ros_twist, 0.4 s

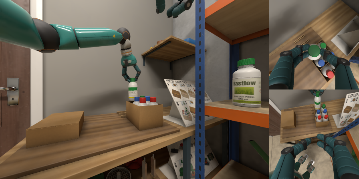R 384 42 373, 47 42 -78, 66 -75 0, 15, tips 0 -16 145, 12 16 147, -12 16 147. L 696 263 262, 55 3 -83, 8 -100 2, 24, tips 0 22 145, 12 -19 146, -12 -19 147. Base. Head 23 0. Camera 183 35 197, 92 39 0, 39 -92 0

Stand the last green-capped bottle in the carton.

right_twist: {linear: {x: 0.000, y: 0.000, z: 0.000}, angular: {x: 0.00, y: 0.00, z: 0.00}}
right_gripper: {position: 0.015}
right_thumb: {thumb_x: 0.000, thumb_y: 0.000, thumb_z: 0.000}
right_index: {index_x: 0.000, index_y: 0.000, index_z: 0.000}
right_middle: {middle_x: 0.000, middle_y: 0.000, middle_z: 0.000}
left_twist: {linear: {x: -0.001, y: 0.000, z: -0.076}, angular: {x: -0.01, y: 0.00, z: 0.00}}
left_gripper: {position: 0.010}
left_thumb: {thumb_x: 0.000, thumb_y: 0.000, thumb_z: 0.000}
left_index: {index_x: 0.000, index_y: 0.000, index_z: 0.000}
left_middle: {middle_x: 0.000, middle_y: 0.000, middle_z: 0.000}
cmd_vel: {linear: {x: 0.000, y: 0.000}, angular: {z: 0.000}}
head: {pan: 0.00, tilt: 0.00}
